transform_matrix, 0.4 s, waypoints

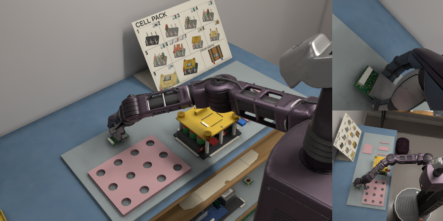R 681 -58 891, 3 -1 -100, 99 -16 3, 35, tips 13 14 104, 20 62 105, 6 62 105, -8 34 55, -18 33 50. Base. Camera -23 449 1708, 52 -56 -65, -75 -65 -4
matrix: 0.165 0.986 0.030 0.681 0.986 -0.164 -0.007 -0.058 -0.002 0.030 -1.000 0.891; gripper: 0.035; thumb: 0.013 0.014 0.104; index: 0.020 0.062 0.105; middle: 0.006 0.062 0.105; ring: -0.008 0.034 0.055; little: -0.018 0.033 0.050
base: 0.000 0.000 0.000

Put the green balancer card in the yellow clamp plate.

matrix: 0.167 0.986 0.022 0.673 0.986 -0.167 -0.003 -0.065 0.001 0.022 -1.000 0.921; gripper: 0.021; thumb: 0.014 0.021 0.104; index: 0.019 0.058 0.105; middle: 0.005 0.060 0.105; ring: -0.008 0.034 0.052; little: -0.017 0.033 0.046
